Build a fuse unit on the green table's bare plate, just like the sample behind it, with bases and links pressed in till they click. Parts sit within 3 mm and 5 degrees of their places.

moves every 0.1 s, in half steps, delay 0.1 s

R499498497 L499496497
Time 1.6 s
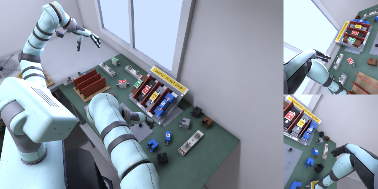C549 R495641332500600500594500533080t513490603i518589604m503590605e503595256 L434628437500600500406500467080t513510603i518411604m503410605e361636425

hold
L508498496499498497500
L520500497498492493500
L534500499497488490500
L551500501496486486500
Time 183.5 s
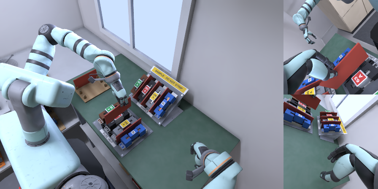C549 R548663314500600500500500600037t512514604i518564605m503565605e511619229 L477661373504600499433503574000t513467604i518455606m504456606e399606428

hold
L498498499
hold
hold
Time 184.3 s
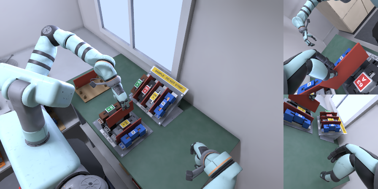C549 R547663314500600500500500600037t512514604i518564605m503565605e511619229 L478664372510599499436507577000t513467604i518455606m504456606e399608430

L498542499
L498540499500500500500
L496528499
L496516501
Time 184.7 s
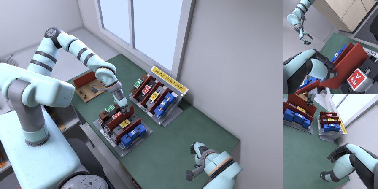C549 R547663314500600500500500600037t512514604i518564605m503565605e511619229 L478673372511599499437508577000t513467604i518455606m504456606e401611430

L496506501
hold
hold
hold
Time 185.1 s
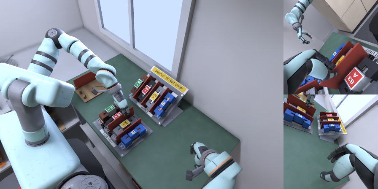C549 R547663314500600500500500600037t512514604i518564605m503565605e511619229 L478674373511599499437508577000t513467604i518455606m504456606e401612431

hold
hold
hold
L496496501
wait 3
L498504499
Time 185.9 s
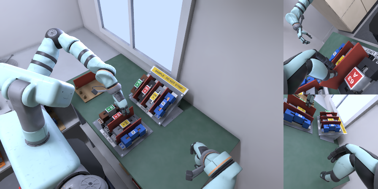C549 R547663314500600500500500600037t512514604i518564605m503565605e511619229 L478674373511599499437508577000t513467604i518455606m504456606e401611431

L496510499501500498500
L496510499
L494508498
L491506495
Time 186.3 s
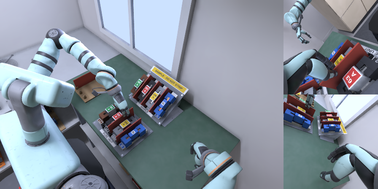C549 R547663314500600500500500600037t512514604i518564605m503565605e511619229 L477677372511599499437508577000t513467604i518455606m504456606e402612431

L490502492499500502500
L496502499494500506500
L502504505490500509500
L502504505494500506500
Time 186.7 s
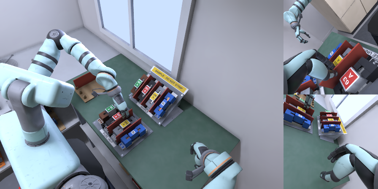C549 R547663314500600500500500600037t512514604i518564605m503565605e511619229 L477678372507600495436508577000t513467604i518455606m504456606e402615432

hold
hold
L494496498500500500500
L496496499
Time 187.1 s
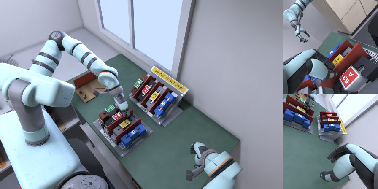C549 R547663314500600500500500600037t512514604i518564605m503565605e511619229 L477679372506600495436508577000t513467604i518455606m504456606e403615432

hold
L498500499499500502500
L499506502497500503500
L499508502
